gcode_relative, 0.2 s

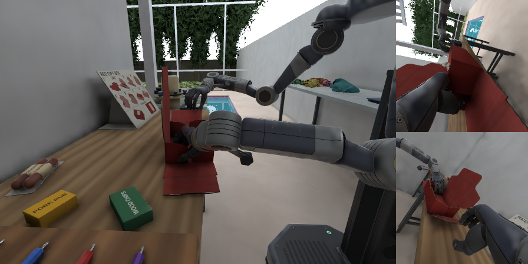R 594 -268 869, 23 46 -86, 39 76 52, 42, tips 15 18 125, 21 75 125, 4 75 126, -12 76 122, -27 76 109. L 606 122 803, 61 -23 -76, 5 96 -26, 0, tips 11 -42 123, 22 -54 125, 4 -55 126, -13 -57 122, -27 -60 110. Base. Camera 521 658 1064, 7 -95 -32, -100 -7 -1

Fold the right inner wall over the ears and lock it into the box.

T1 G91 G1 X0.0 Y0.0 Z0.0 A0.0 B0.0 C0.0 S29.5
T1 M100 (thumb) 0.0 6.0 -0.2
T1 M100 (index) 0.0 -1.8 0.8
T1 M100 (middle) 0.0 -1.3 -1.0
T2 G91 G1 X-0.3 Y0.1 Z0.2
